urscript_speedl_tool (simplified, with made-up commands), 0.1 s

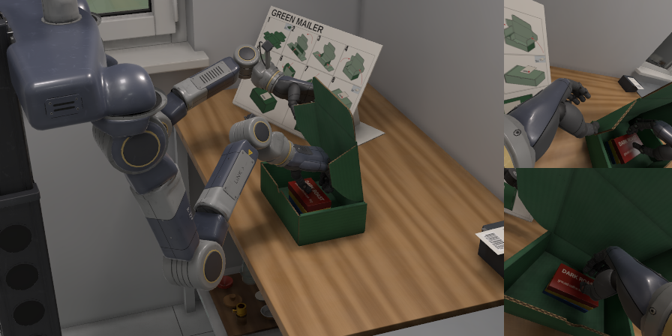R 137 897 1483, 21 96 17, 92 -25 29, 20, tips 15 31 124, 21 66 125, 4 66 126, -12 66 121, -28 68 109. L 149 823 1671, 28 50 -82, -95 0 -32, 55, tips 14 -14 124, 21 -83 125, 4 -83 125, -12 -84 122, -28 -86 109. Base. Camera 1769, 0 50 87, 100 0 0

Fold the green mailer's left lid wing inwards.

right: speedl(in_tool([0.000, 0.000, 0.000, 0.00, 0.00, 0.00]), a=5)
right: rq_move(187)
right: set_thumb([-0.001, -0.013, 0.000])
right: set_index([0.000, 0.000, 0.000])
right: set_middle([0.000, 0.000, 0.000])
right: set_ring([0.000, 0.000, 0.000])
right: set_little([0.000, 0.000, 0.000])
left: speedl(in_tool([0.079, 0.047, 0.060, 0.00, 0.00, 0.00]), a=5)
left: rq_move(84)
left: set_thumb([0.000, 0.000, 0.000])
left: set_index([0.000, 0.013, 0.000])
left: set_middle([0.000, 0.011, 0.000])
left: set_ring([0.000, 0.013, 0.000])
left: set_little([0.000, 0.000, 0.000])
set_base([0.000, 0.000, 0.00])
